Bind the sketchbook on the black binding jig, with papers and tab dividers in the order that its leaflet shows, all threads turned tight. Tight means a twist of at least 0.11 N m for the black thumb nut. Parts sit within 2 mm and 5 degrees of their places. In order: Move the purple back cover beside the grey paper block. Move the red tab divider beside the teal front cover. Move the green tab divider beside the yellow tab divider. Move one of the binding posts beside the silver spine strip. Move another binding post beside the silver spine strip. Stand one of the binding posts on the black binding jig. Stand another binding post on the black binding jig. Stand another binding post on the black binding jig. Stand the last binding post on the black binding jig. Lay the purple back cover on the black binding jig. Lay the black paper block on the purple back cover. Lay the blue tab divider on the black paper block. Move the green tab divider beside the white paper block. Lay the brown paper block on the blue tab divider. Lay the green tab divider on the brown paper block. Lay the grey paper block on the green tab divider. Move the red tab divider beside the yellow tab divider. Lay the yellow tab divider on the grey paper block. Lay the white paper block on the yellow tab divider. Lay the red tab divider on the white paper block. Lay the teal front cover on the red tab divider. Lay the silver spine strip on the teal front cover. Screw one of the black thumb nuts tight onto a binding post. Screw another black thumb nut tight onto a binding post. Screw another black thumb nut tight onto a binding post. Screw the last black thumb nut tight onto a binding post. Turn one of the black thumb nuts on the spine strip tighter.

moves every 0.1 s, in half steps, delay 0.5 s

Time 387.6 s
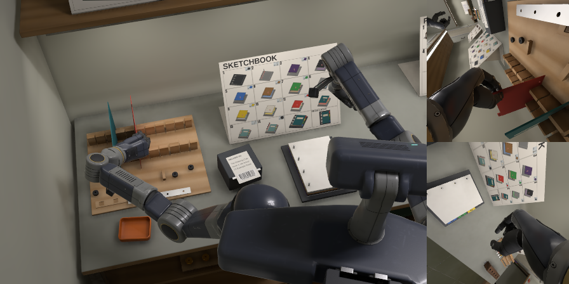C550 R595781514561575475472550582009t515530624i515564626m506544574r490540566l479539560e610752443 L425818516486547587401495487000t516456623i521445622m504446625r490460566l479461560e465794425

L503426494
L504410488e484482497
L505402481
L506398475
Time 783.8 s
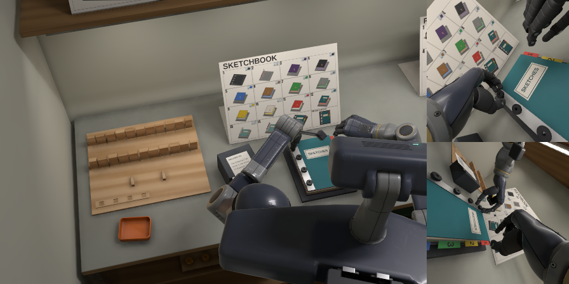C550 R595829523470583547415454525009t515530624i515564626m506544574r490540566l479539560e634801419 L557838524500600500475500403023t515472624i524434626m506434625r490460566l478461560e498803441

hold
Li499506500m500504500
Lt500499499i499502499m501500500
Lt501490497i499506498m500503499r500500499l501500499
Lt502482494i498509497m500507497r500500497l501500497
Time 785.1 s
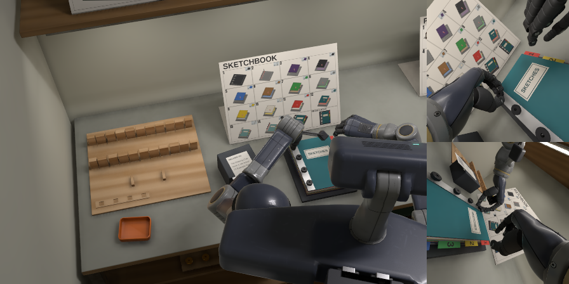C550 R595829523470583547415454525009t515530624i515564626m506544574r490540566l479539560e634801419 L557838524500600500475500403011t515466624i524440625m506439624r490460562l480461556e498803441

L498498500500542498500t501488496
L500498498500544498500t499488496i499508497
L500498498500544500500r500499499l500499499e483480516
L500498498500544500500t497485495i498509497m500505498
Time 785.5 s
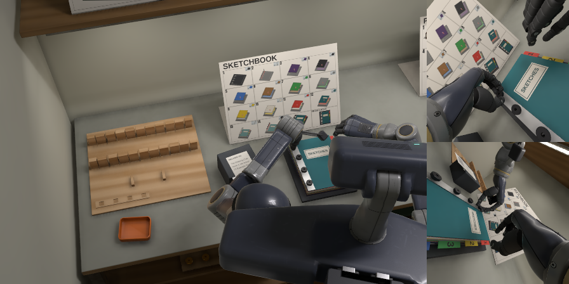C550 R595829523470583547415454525009t515530624i515564626m506544574r490540566l479539560e634801419 L557838524500600500468500405012t515466624i523440625m506439625r491460559l479461553e497803441

L498498498500544500500t497483494i498510497m500506498r500499499l500499499
L500498498500540500500t497480493i498512496m500506497r500499499
L500498498500524500500t497481493l500499500
Lt496482494m501505498r500499499
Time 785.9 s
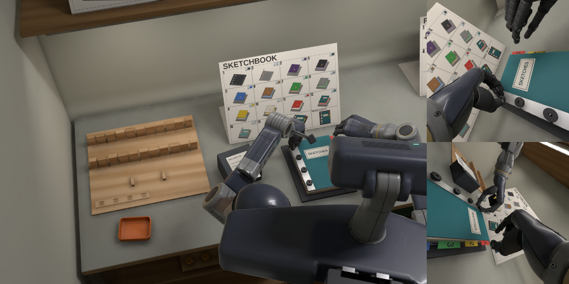C550 R595829523470583547415454525009t515530624i515564626m506544574r490540566l479539560e634801419 L557838524500600500439500420011t518466624i524440625m506440624r490459557l479460552e494800443

Lt495484494i497512496m501504498
Lt495485494i497511496
Lt496490497i498508498m500503499
Lt499497499i500502499m500501499
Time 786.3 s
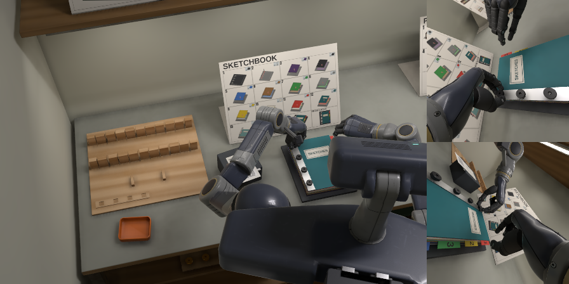C550 R595829523470583547415455525009t515530624i515564626m506544574r490540566l479539560e634801419 L556838524500600500421500439010t518465624i525439626m505441624r490458556l478459551e493797446

Lt500501500i501499500m500499500
Lt500502500i500498500m500498500
Lt500503500i500497500m500497500
Lt500503500i500497500m500497500
Li500497500
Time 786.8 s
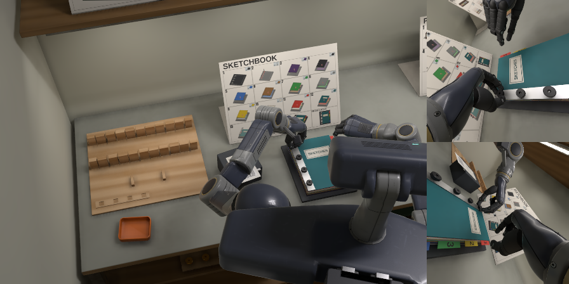C550 R595829523470583547415455525009t515530624i515564626m506544574r490540566l479539560e634801419 L556838524500600500421500439012t518466624i525439626m506440624r490457556l478458551e493797446

L500498498t499502500r500502502l500501502
Lt498501500i499499500m500499501r500501504l501502503
Lt497501500m500499501r500503505l501502506
Lm500499501r500501506l500501503
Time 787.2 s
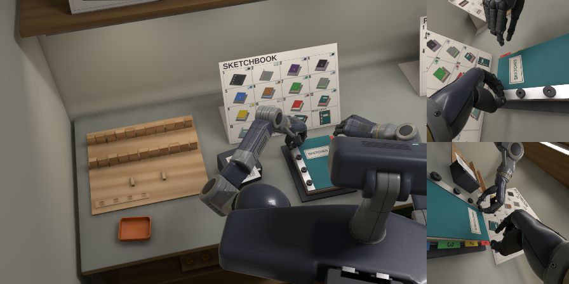C550 R595829523470583547415455525009t515530624i515564626m506544574r490540566l479539560e634801419 L556838524500600500420500439018t518469624i525435626m506437624r490457556l478458551e493797446

Lt499501500m500499500
Lr500499503l500500502
Lr500500502
Lr500500502
Lr500500502l500500502
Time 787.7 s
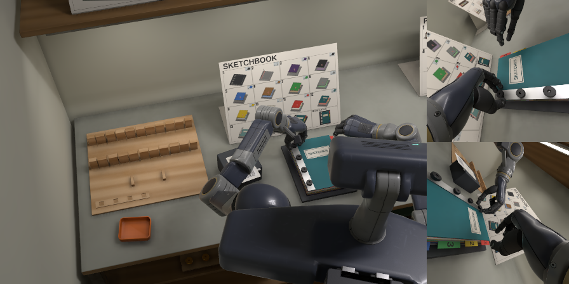C550 R595829523470583547415455525009t515530624i515564626m506544574r490540566l479539560e634801419 L556838524500600500420500439022t516471624i524434626m506435625r490460560l479460555e493797446

hold
L500498498500498500500i499501499
L500498498500494500500l501500501
L501498496500482500500
L501498496500454500500
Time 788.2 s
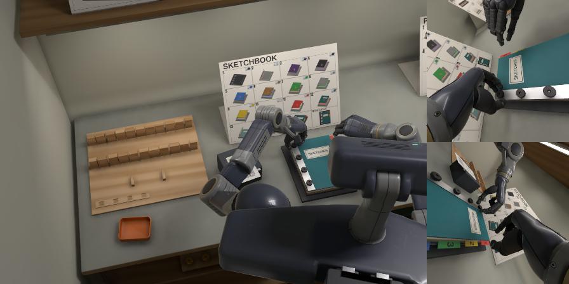C550 R595829523470583547415455525009t515530624i515564626m506544574r490540566l479539560e634801419 L556838524500600500420500439023t515472624i524434626m506434625r490460566l478461559e493797446

L503496496500428500500
L503498496500418500500
L503500496502424500500
L502500498502454502500
L502500498500484502500
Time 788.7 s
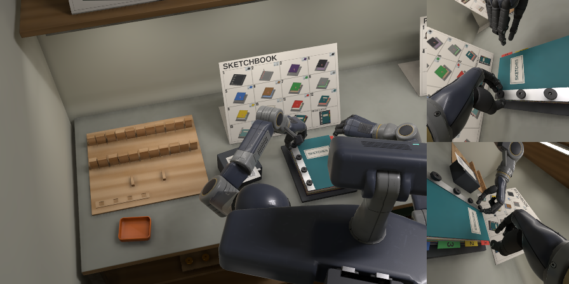C550 R595829523470583547415455525009t515530624i515564626m506544574r490540566l479539560e634801419 L556838524500600499428500431022t515472624i523435625m506434625r490460566l479461560e493799444

hold
hold
L500498498t499496500i500503500m500504500
L500498498
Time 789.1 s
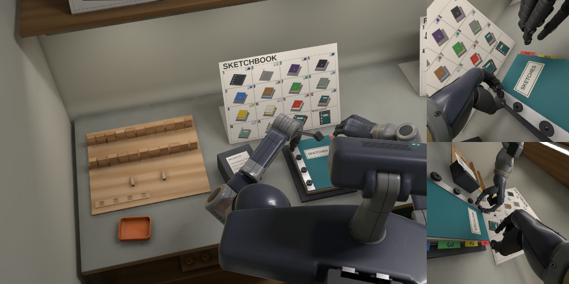C550 R595829523470583547415454525009t515530624i515564626m506544574r490540566l479539560e634801419 L557838524501600500475500403022t515472624i523435625m506434625r490460566l479461560e498803441

Lm500504500
Lt500496500i500503500m500503500
Lt500501500i500503500
Lt501490497i500503499m500504498r500500498l500500499
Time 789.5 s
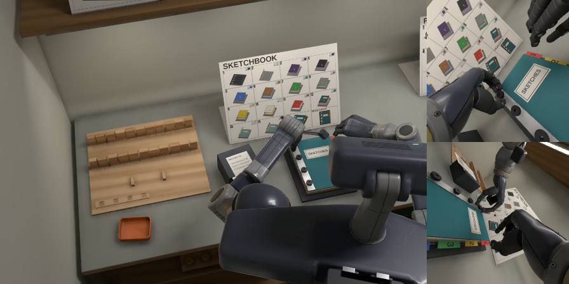C550 R595829523470583547415455525009t515530624i515564626m506544574r490540566l479539560e634801419 L557838524500600500478500402022t515472624i523435625m506434625r490460566l479461560e498803442

Lt502480492i499508497m500509495r500500497l500500497
Lt503474490i498510496m500510495
Lt503477491m500510495r500500497l501500497
Lt503476490i498512496m499511495r500500497l501500498
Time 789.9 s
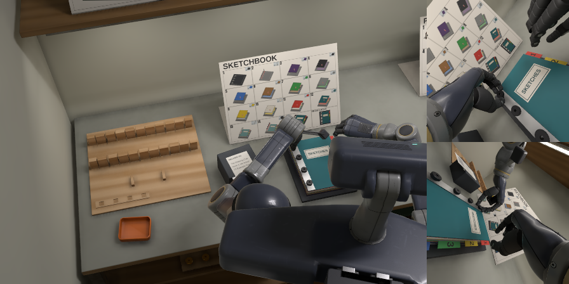C550 R595829523470583547415454525009t515530624i515564626m506544574r490540566l479539560e634801419 L557838524500600500478500402015t515469625i523438625m506439625r490460566l479461560e498803442

Lt503475490l501500498
Lt503476490r500500497l500500498
Ll500500498
L500498498500504500500t502478491i498511496m500509496r500500497l500500498
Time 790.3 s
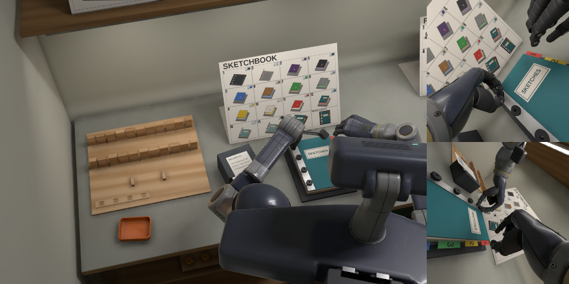C550 R595829523470583547415454525009t515530624i515564626m506544574r490540566l479539560e634801419 L557838524500600500478500402011t515466623i523439625m506440624r490460563l479460557e498803442

L500498498500522500500t502480492l500499498e485490504
L500498498500540500500i498510496m501508496r499499498
L498498498500546500500t502481493l500499499
L498498498500548500500t500481493m500507497l500499499
L500498498500548498500m500507497r500499499
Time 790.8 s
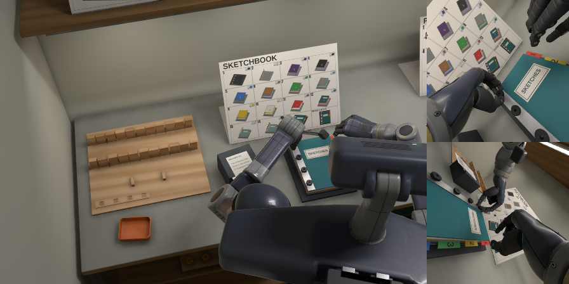C550 R595829523470583547415454525009t515530624i515564626m506544574r490540566l479539560e634801419 L557838524500600500478500403011t515465623i524439625m505441624r491460559l479460554e498803442

L500498498500548498500t496480492i499512496l500499499
L500498498502548500500
L503496496502544500500t497479492i498514496r500498499
L503496496500528500500
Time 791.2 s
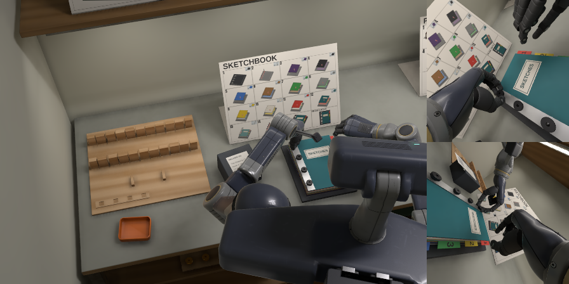C550 R595829523470583547415455525009t515530624i515564626m506544574r490540566l479539560e634801419 L556838524500600499451499413011t518465623i523438625m506441624r490459557l479459552e494800443

Li497516494
hold
Lt500483494i498516495m500503500
Lt500488496i499510497m500502500
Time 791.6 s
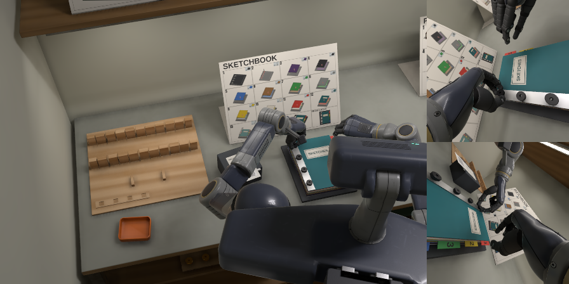C550 R595829523470583547415455525009t515530624i515564626m506544574r490540566l479539560e634801419 L556838524500600500423500436009t515464623i524437625m506444623r490458556l478458551e493797446

Lt500496499i500503500m500501500
Lt500501500i500499500m500499499
Lt500502500i500497500m500497499
Lt500503500i500496500m500496500
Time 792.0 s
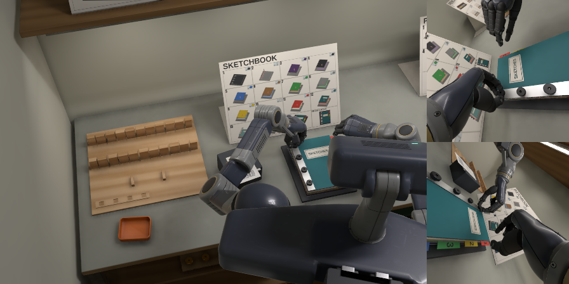C550 R595829523470583547415455525009t515530624i515564626m506544574r490540566l479539560e634801419 L556838524500600500418500442009t514464623i523437625m506444623r490457556l478458551e493796446

Li500497500m500497500
Li500500499m500498500
Li500502500
Li500502500
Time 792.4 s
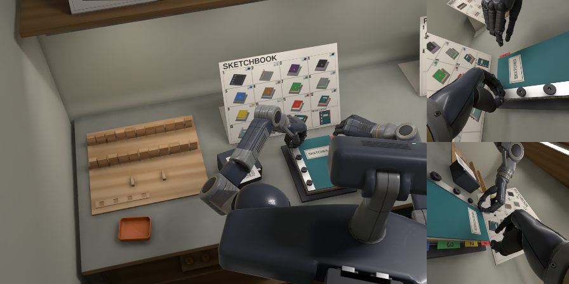C550 R595829523470583547415455525009t515530624i515564626m506544574r490540566l479539560e634801419 L556838524500600500418500442013t514467624i523435626m506443623r490457556l478458551e493796446

hold
hold
hold
hold
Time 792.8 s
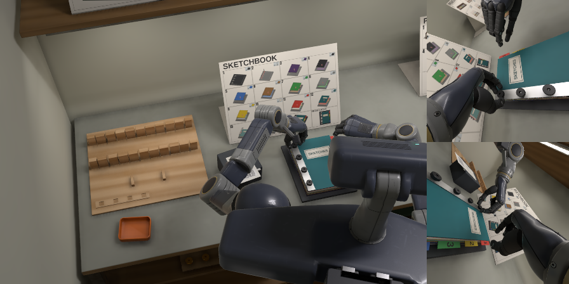C550 R595829523470583547415455525009t515530624i515564626m506544574r490540566l479539560e634801419 L557838524500600500418500442018t514469624i523434625m506439623r490457556l478458551e493796446

hold
L500484498
L501468494500498500500m500499500e491488509
L504462474500488500500t501501500
L510468451500478500500t501502500m500497501r500501502l500500503
L515480431500470500500t501503501m500496502r500502506l501502505
L516492424500466500500r500502504l501503505
L516498422500464500500r500503504l501502504
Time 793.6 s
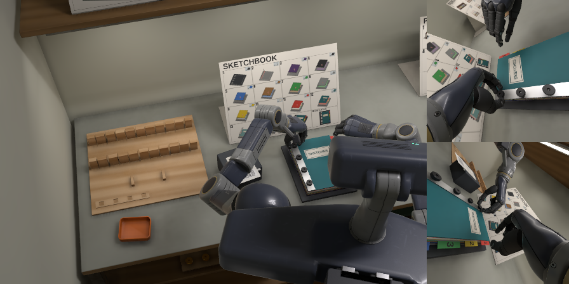C550 R595829523470583547415454525009t515530624i515564626m506544574r490540566l479539560e634801419 L557836524500600500418500442017t514469624i523434626m506439623r490457556l478458551e492795447

L516498422498464502500t500501500m500499500r500502503l500500503
L516498422498462502500r500501503l500500502
L516500422500462500500l500500502e520530461
L516502424500464500500r500500502
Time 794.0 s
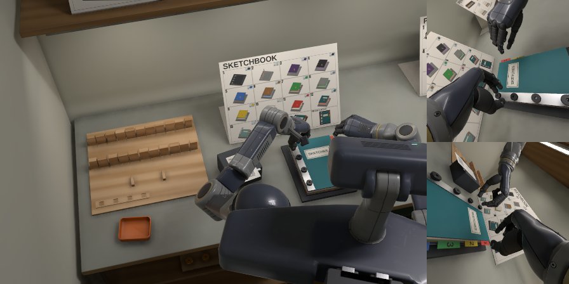C550 R595829523470583547415455525009t515530624i515564626m506544574r490540566l479539560e634801419 L559830513500600500430500428021t515471624i523434626m506436625r490459560l479459555e489802438

L515504431500468502500
L511516455498480502500i501500500r500499501
L505524481r500499501
L499518496
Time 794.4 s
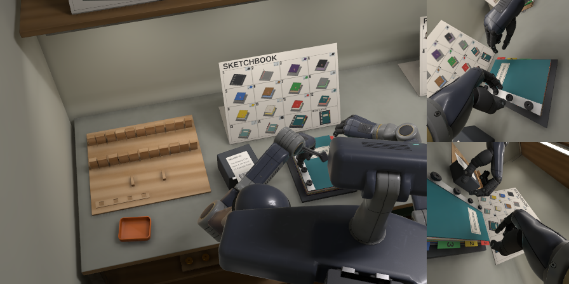C550 R595829523470583547415454525009t515530624i515564626m506544574r490540566l479539560e634801419 L562830496500600500453500411023t515472624i523434626m506434625r490461564l479460558e493810428

hold
hold
hold
hold
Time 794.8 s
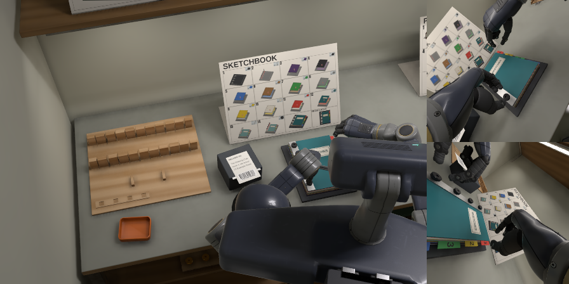C550 R595829523470583547415454525009t515530624i515564626m506544574r490540566l479539560e634801419 L565832484501600500472500404023t515473624i524434626m506434625r490460565l479461559e497815421

L500508498
L500516498
L500520498
L500518498
L500510498
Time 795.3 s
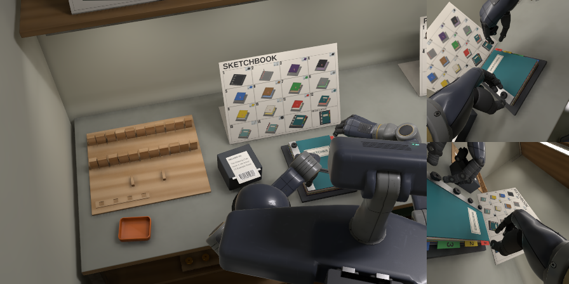C550 R595829523470583547415454525009t515530624i515564626m506544574r490540566l479539560e634801419 L564834484500600499471500404023t515473624i524434626m506434625r490460566l479461559e497815420

hold
hold
Lt500495500i500506500m500504500
hold
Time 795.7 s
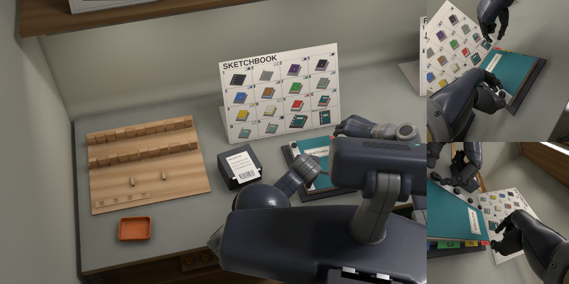C550 R595829523470583547415454525009t515530624i515564626m506544574r490540566l479539560e634801419 L565837484500600499471499404023t515473624i524434626m506434625r490460566l479461559e497816418

Lt500495500m500504500
Lt500499499m501500500
Lt501489497i498506498m500504499r500500499l500500499
Lt502480493i498511496m500508496r500500497l500500497
Lt502480493i498511496m499509496l501500497
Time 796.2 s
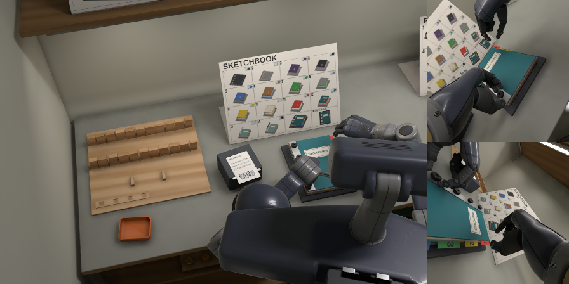C550 R595829523470583547415454525009t515530624i515564626m506544574r490540566l479539560e634801419 L565838484500600499471499404019t515471625i524437626m506436625r490460566l479461559e497816417

Lt502484495i498509497m500506497r500500497
Lt502486495r500500497l501499498
Lm500505498l500500498
Li499508497r500500497l500500498
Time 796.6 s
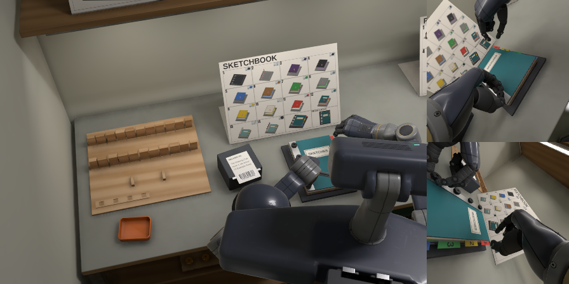C550 R595829523470583547415454525009t515530624i515564626m506544574r490540566l479539560e634801419 L565838484500600499471499404013t515467624i524439626m506439625r490460565l479461559e497816417

Lt502487496r500500497l500500498
Ll500499498
L498498498r500499498l500499498
Ll500499498
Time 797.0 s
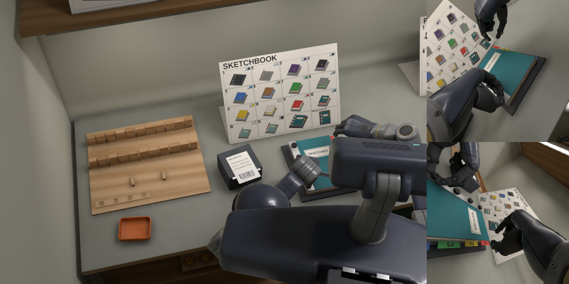C550 R595829523470583547415454525009t515530624i515564626m506544574r490540566l479539560e634801419 L565838484500600499471500404012t515467624i524440625m506439624r490460561l479460555e497816417

hold
Lr499499499l500499499
hold
L498498498500502500500
L498498500500516500500r500499499
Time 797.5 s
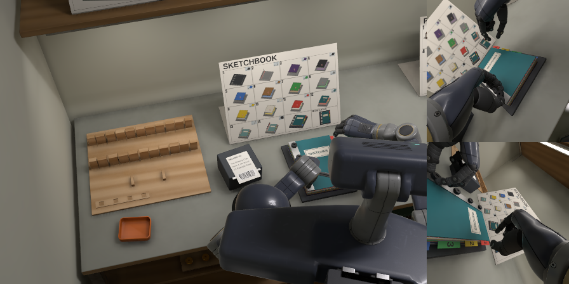C550 R595829523470583547415454525009t515530624i515564626m506544574r490540566l479539560e634801419 L565838484500600499471500404012t515467624i525440625m506439624r491459557l478459551e497817417

L498500500502534500500e477492502
L498500498502540500500
L498498498500540500500t501484495i498509497m500505498r500499500
L498498498498542500500t500482494i497510497m500506498
L498498498500542500500t501480493i497512496m500507497
L500498498500540498500t500481493
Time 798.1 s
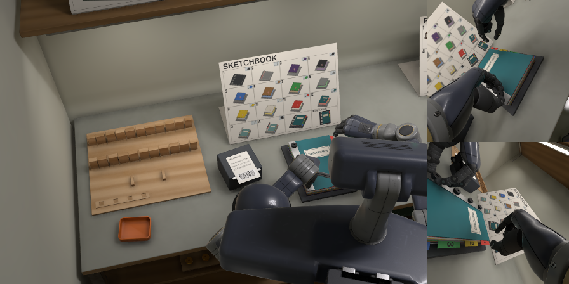C550 R595829523470583547415454525009t515530624i515564626m506544574r490540566l479539560e634801419 L565838485500600500459500409012t516467624i525440625m506440624r490458556l478458551e495816417

L498498500500538498500t501483494i498512496
L498498500500524500500t500484494
Li498511496m499506497
Lt500488496i498509497m499505498
